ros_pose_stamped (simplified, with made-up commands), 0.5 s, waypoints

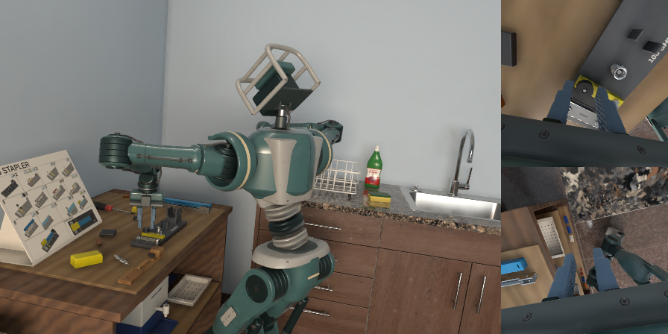R 356 -299 182, 0 0 -100, -86 -50 0, 25. L 355 282 63, 0 0 -100, -67 -75 0, 31. Base. Camera -863 1128 577, 65 -73 -19, -73 -68 9
right_pose: {position: {x: 0.3559, y: -0.2990, z: 0.1824}, orientation: {x: -0.867, y: 0.498, z: 0.000, w: 0.002}}
right_gripper: {position: 0.0248}
left_pose: {position: {x: 0.3549, y: 0.2821, z: 0.0634}, orientation: {x: 0.934, y: -0.357, z: 0.000, w: 0.001}}
left_gripper: {position: 0.0311}
base: {forward: 0.0000, left: 0.0000, turn_left: 0.000}

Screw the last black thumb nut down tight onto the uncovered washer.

right_pose: {position: {x: 0.3552, y: -0.2999, z: 0.1826}, orientation: {x: -0.867, y: 0.498, z: 0.000, w: 0.002}}
left_pose: {position: {x: 0.4386, y: 0.2505, z: 0.0734}, orientation: {x: 1.000, y: -0.022, z: 0.000, w: 0.000}}
left_gripper: {position: 0.0341}
base: {forward: 0.0000, left: -0.0001, turn_left: 0.000}
